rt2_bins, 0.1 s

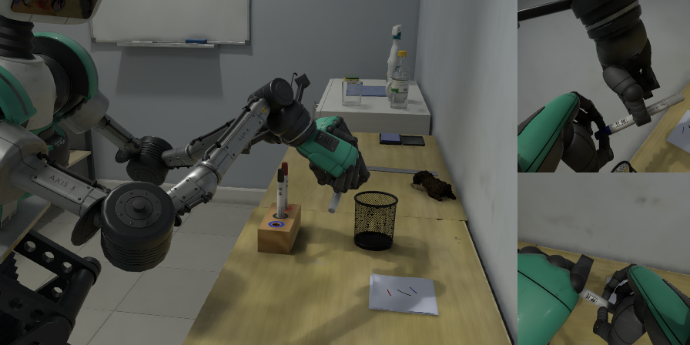R 654 -25 902, 17 36 -92, 90 -44 -1, 3, tips 17 34 106, 19 58 109, 7 45 63, -10 43 56, -22 42 51. L 681 22 930, 68 -27 -68, -51 50 -70, 0, tips 17 -35 106, 19 -56 108, 7 -45 63, -10 -43 55, -22 -42 50. Base. Camera 473 -1024 1259, 3 95 -31, 100 -3 0

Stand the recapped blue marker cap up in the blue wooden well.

0 128 128 128 128 128 128 244 128 127 128 128 128 128 128 128 128 128 128 128 128 128 128 128 128 128 128 128 128 255 128 129 129 128 128 128 128 128 128 128 128 128 128 128 128 128 128 128
